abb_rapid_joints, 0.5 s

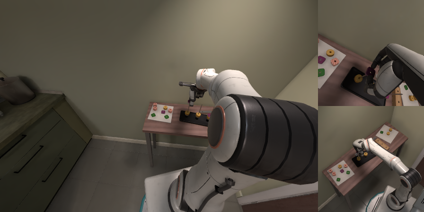R joints 26 -4 117 -9 39 -10, 546 -212 166, -5 3 -100, 90 -44 -5, 14, tips 24 43 154, 25 92 155, 9 64 89, -15 61 80, -31 59 73. Torso joints 491. Base. Camera 22 138 683, 71 -15 -69, -21 -98 0
MoveAbsJ [26.0,-3.8,116.5,-9.4,38.7,-10.4], vmax, fine, tool0;
g_MoveTo 13.9;
Set_thumb [23.9,42.6,154.3];
Set_index [24.5,91.8,155.4];
Set_middle [9.2,64.0,89.3];
Set_ring [-14.7,60.9,79.9];
Set_little [-31.0,59.0,72.6];
Set_torso [490.8];
Set_base [0.0,0.0,0.0];

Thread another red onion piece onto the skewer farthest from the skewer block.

MoveAbsJ [26.1,-3.4,117.6,-8.9,36.8,-9.9], vmax, fine, tool0;
g_MoveTo 0.0;
Set_thumb [24.2,47.0,153.0];
Set_index [24.6,87.7,155.3];
Set_middle [9.3,64.0,89.3];
Set_ring [-15.0,61.4,79.5];
Set_little [-30.3,58.9,72.7];
